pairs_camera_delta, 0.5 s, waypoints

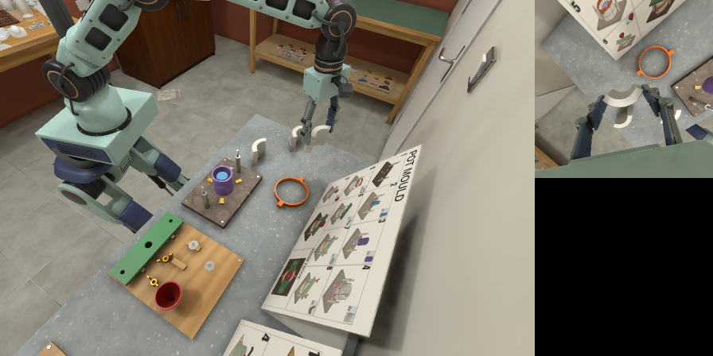R 144 -132 701, 3 66 75, -81 45 -37, 78. Base. Camera 1482, 6 -61 -79

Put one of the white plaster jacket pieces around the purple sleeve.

position x=-111 y=+8 z=-56 rotation rx=-1.8 ry=+25.7 rz=+38.7 grip=-6 | base forward=+0 left=+0 turn_left=+0.0
